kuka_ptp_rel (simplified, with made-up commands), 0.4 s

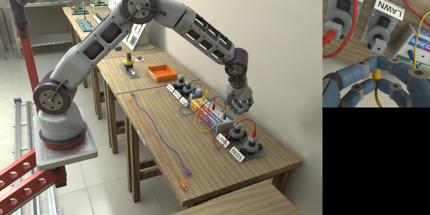R joints 21 39 87 27 40 -155, 937 -186 1020, 37 17 -91, -42 91 -1, 0, tips 18 -3 145, 18 5 146, -18 8 147, -18 -8 147. Torso joints 455. Base. Camera 240 -952 1602, 35 78 -51, 92 -40 2

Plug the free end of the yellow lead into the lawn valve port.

PTP_REL {A1 -0.35, A2 0.89, A3 -0.47, A4 0.15, A5 -0.50, A6 0.08}
